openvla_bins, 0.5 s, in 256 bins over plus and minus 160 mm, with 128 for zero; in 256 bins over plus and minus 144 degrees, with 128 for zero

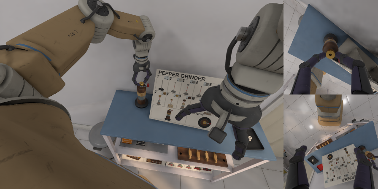R 155 95 326, 0 65 76, -75 -50 43, 126, tips 0 -74 146, 0 74 147. L 0 -67 750, 0 65 76, 88 -36 31, 24, tips 0 20 145, 0 -20 146. Base. Head 41 49. Camera 715, 0 -65 -76

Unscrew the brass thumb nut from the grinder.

128 128 128 128 128 128 255 128 128 128 128 128 128 128 128 128 128 112 110 13 128 121 126 128 139 124 128 128 128 128 128
